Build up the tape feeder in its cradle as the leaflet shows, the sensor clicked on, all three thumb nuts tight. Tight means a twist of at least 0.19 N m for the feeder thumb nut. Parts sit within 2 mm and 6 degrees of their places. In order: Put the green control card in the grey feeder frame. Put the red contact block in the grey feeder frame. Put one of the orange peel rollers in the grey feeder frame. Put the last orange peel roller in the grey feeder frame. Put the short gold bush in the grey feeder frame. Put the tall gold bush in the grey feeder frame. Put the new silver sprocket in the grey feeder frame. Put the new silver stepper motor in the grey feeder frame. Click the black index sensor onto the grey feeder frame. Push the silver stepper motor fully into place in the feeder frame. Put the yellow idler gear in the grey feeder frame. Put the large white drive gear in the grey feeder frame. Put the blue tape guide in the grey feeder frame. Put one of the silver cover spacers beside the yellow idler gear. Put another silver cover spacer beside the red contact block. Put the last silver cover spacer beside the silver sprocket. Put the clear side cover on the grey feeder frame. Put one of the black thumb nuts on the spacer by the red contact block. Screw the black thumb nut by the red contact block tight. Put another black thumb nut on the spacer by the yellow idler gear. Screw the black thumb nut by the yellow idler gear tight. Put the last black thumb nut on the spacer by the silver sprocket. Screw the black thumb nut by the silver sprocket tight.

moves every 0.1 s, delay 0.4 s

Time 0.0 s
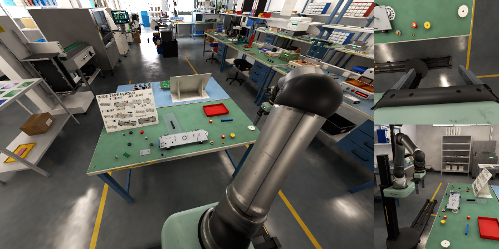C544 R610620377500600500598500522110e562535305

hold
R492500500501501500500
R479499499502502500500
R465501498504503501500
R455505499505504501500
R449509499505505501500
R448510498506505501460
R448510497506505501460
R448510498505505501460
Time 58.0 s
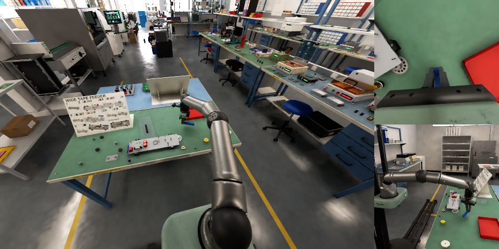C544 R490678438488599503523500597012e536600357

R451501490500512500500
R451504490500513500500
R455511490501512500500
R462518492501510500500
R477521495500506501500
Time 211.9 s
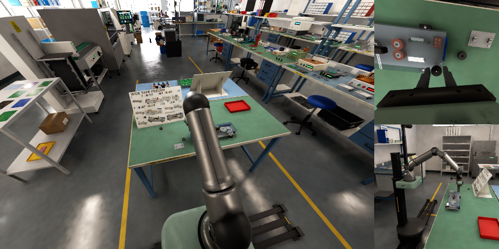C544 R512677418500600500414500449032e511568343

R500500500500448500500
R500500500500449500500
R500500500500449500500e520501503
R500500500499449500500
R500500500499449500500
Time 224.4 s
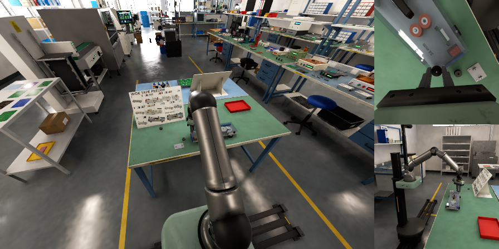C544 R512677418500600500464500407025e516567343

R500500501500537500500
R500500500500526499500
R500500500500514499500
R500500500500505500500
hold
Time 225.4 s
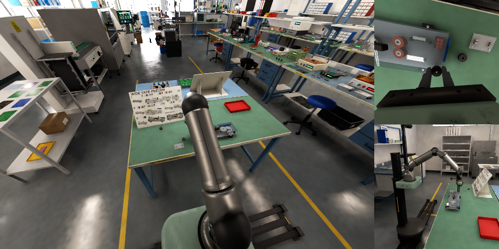C544 R512677417500600500413500452026e509568342

R500500500500513500500
hold
hold
R500500500500506500500
R500500500500510500500e492503499
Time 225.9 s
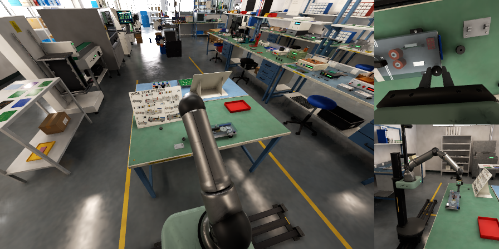C544 R512677418500600501402500483025e507569342

R500500500500507500500
hold
hold
R500500500500502500515
R500500500500501500508e495502499
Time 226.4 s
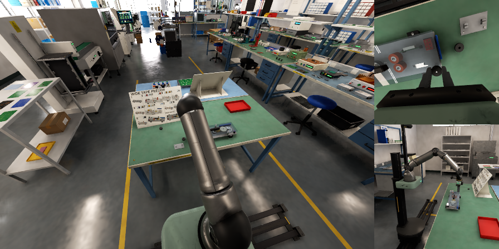C544 R512677418500600500400500491025e505569342

Re494502499
hold
R501500500
hold
hold
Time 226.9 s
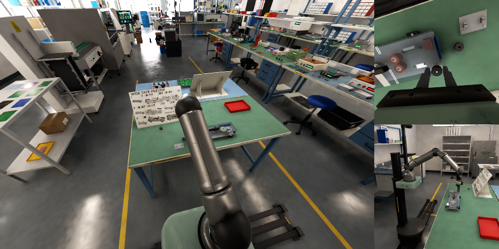C544 R512677418500600500400500492033e504570342

R499489500500499500500
R497480501500496500500
R492484502499490499500
R487494502498484499500
R484499503498482500500
R485500503499482500509
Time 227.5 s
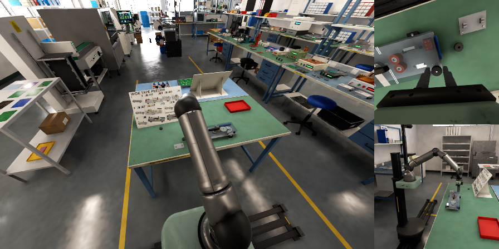C544 R512675417500600500400500492033e503569341

R486501504499482500500
R486500503499482499500
R485500503499482499500
R485500503499482499500
R486500504499482499500
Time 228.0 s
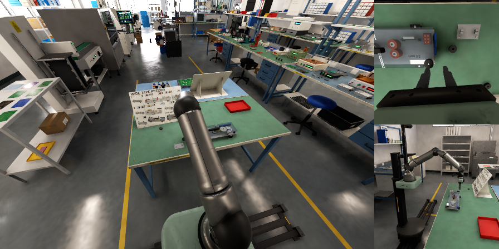C544 R506671419501600498405500468033e502569341

R486500504499482499500
R486500504499483499500
R485500503499483500500
R485501503499482499500
R486501504499482499500
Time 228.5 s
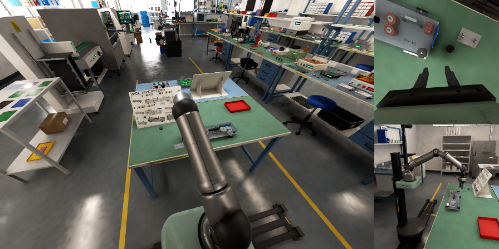C544 R497671421504600497425501434042e500572342

R486500504499482499500
R486499504499482499500
R485500504500482499500
R486501504500482499500
R487500504500482498500
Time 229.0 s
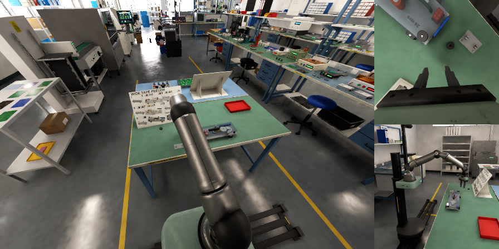C544 R489671423507600497452500412042e498576343

R486500504500482498500
R485500503500482499500
R485500504500483499500
R485500504500482499500
R485501504500482499500
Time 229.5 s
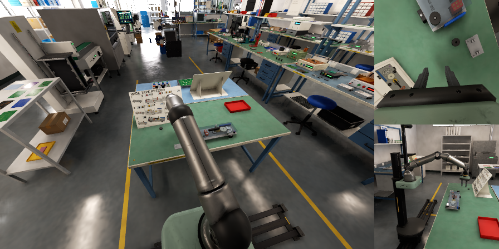C544 R481671425510599499485500401042e496581344

R486500504500482499500
R486500505500482498500
R485500505501482498500
R485500504501482499500
R485500504501483499500
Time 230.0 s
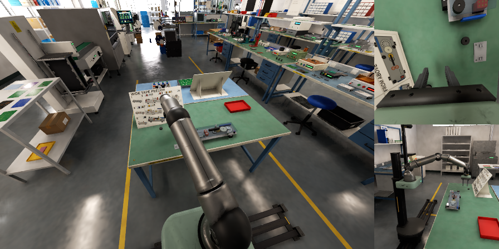C544 R473671427512599503520500402042e493585344

R485500505501482499500
R485500504501482499500
R486500504501482499500
R485500505501482499500
R485500505501483499500
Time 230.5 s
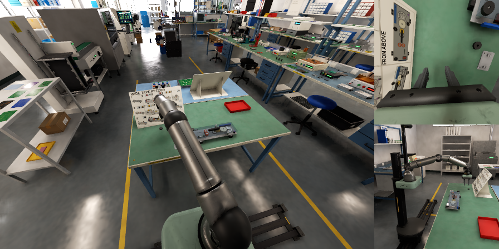C544 R465671430513599508553500415042e490589344

R485500504501482499500
R485500504501482500500
R484501504501482500500
R485502504501483499500
R487504504501486499500
